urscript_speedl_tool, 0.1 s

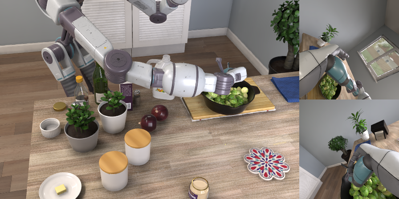R 408 864 1379, -12 44 89, 99 -2 14, 0, tips 24 45 133, 28 65 136, 9 55 88. L 343 558 1622, -14 16 -98, -99 -6 13, 119, tips 21 13 152, 30 -130 154, 6 -130 154. Camera 1067, 1 61 80, 100 -2 0

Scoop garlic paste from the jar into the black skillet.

speedl(in_tool([0.011, 0.002, -0.056, 0.02, 0.73, 0.11]), a=5) # right
rq_move(255) # right
set_thumb([0.000, 0.000, 0.000]) # right
set_index([0.000, 0.000, 0.000]) # right
set_middle([0.000, 0.000, 0.000]) # right
speedl(in_tool([0.001, 0.001, 0.005, 0.00, 0.00, 0.00]), a=5) # left
rq_move(0) # left
set_thumb([0.000, 0.000, 0.000]) # left
set_index([0.000, 0.000, 0.000]) # left
set_middle([0.000, 0.000, 0.000]) # left
